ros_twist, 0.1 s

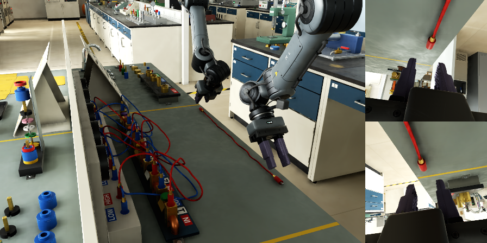R 44 -251 49, 0 -71 -71, 100 1 0, 32. L 48 309 49, 0 71 -70, -100 0 0, 32. Base. Camera 535 960 493, -29 -87 -39, -95 32 0

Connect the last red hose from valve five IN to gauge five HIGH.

right_twist: {linear: {x: 0.006, y: -0.002, z: -0.045}, angular: {x: 0.00, y: 0.00, z: 0.00}}
right_gripper: {position: 0.032}
left_twist: {linear: {x: -0.004, y: 0.000, z: -0.044}, angular: {x: 0.00, y: 0.00, z: 0.00}}
left_gripper: {position: 0.032}
cmd_vel: {linear: {x: 0.000, y: 0.000}, angular: {z: 0.00}}
